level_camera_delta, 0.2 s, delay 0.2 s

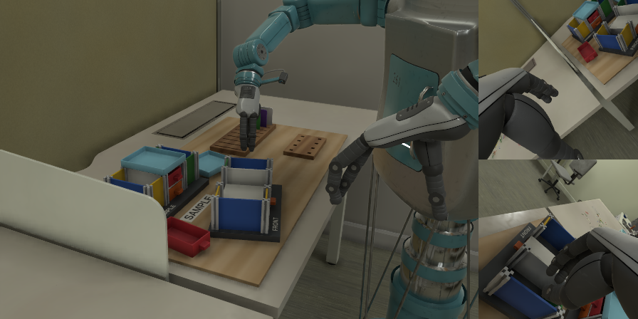R 29 390 982, -2 100 -8, -14 -8 -99, 12, tips 15 33 124, 24 61 125, 6 61 126. L 183 257 469, 0 100 0, 91 0 -40, 96, tips 15 12 123, 21 -106 124, 4 -106 125. Base. Camera 1278, 1 40 92, 100 -2 0

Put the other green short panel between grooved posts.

R506491602501507504501t500500500i500499500m500500500 L500500500 B500500500
